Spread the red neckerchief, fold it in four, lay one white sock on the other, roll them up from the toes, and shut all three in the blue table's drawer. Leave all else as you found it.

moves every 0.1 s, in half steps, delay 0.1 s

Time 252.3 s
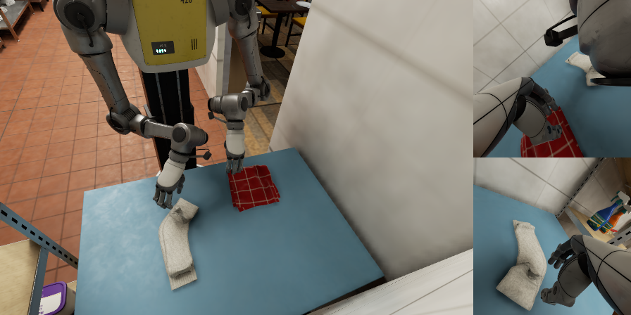C548 R464678356496600492457491410050t513518634i525584635m507584635r489584632e405651426 L514666390499600499481501598028t515472634i525427636m507427635r489427632e541643494

R533520514494510502500e525498482 L573500535502474498500
R523514510496506502500e519498483 L552500526500482498500
R511506507e509500487 L525500514500490498500
R502500502500500500500e501500492
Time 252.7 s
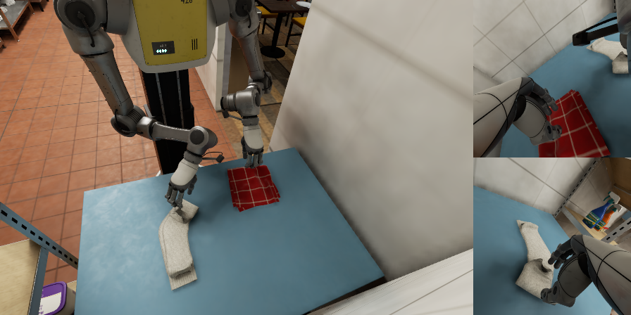C548 R471681358493599487452485413050t513518634i525584635m507584635r489584632e408650423 L529666396499600500465500594028t515472634i525427636m507427635r489427632e542640501

R496500500
hold
hold
hold
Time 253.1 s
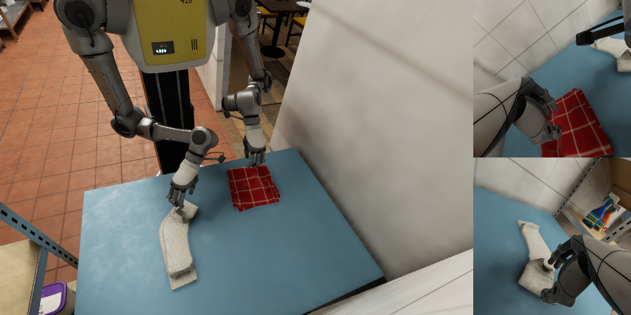C548 R471681358493599488452486413050t513518634i525584635m507584635r489584632e408650422 L529666396500600500464500593028t515472634i525427636m507427635r489427632e542641501

R496498500
hold
hold
hold
R498518500
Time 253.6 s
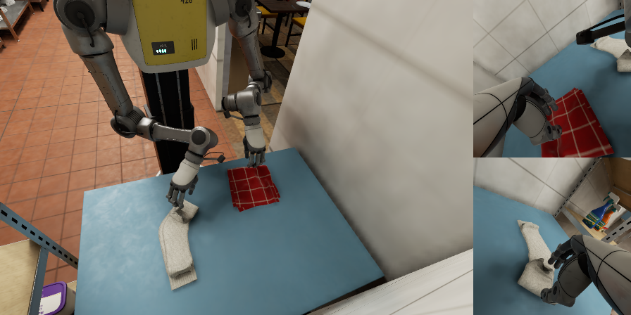C548 R471682358493599488452486413050t513518634i525584635m507584635r489584632e408650422 L528666396500600500464500593028t515472634i525427636m507427635r489427632e542641501

R498536498500502500500
R496546496
R498544496498502498500
R498540498
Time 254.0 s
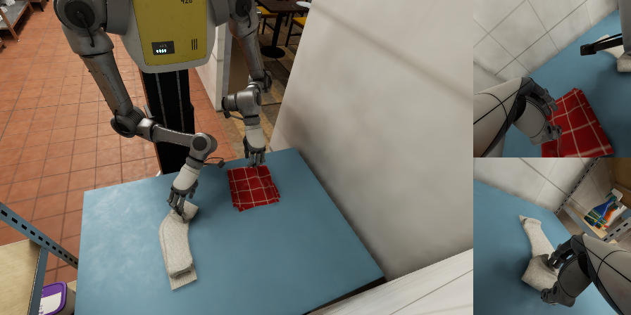C548 R471691357493599488451486414050t513518634i525584635m507584635r489584632e408650423 L528666396500600500464500593028t515472634i525427636m507427635r489427632e542641501

R498532498
R496518498
R498506500500500500500
hold
